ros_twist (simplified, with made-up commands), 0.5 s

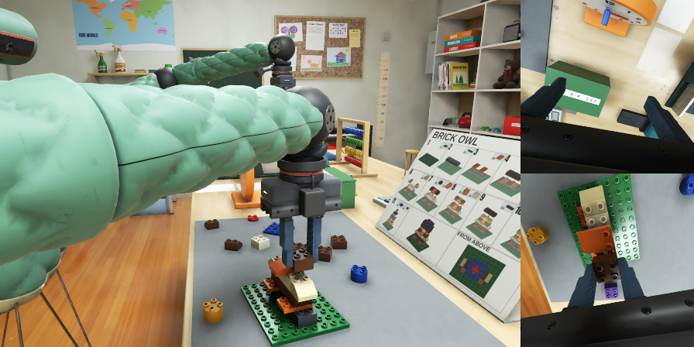R 630 -429 118, 0 0 -100, 100 8 0, 30. L 824 251 295, 0 0 -100, 0 100 0, 110. Camera 446 -894 358, 25 94 -22, 97 -26 -1

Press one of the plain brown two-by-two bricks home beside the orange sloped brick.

right_twist: {linear: {x: -0.001, y: 0.002, z: -0.037}, angular: {x: 0.00, y: 0.00, z: 0.01}}
right_gripper: {position: 0.021}
left_twist: {linear: {x: 0.000, y: 0.000, z: 0.000}, angular: {x: 0.00, y: 0.00, z: 0.00}}
left_gripper: {position: 0.110}
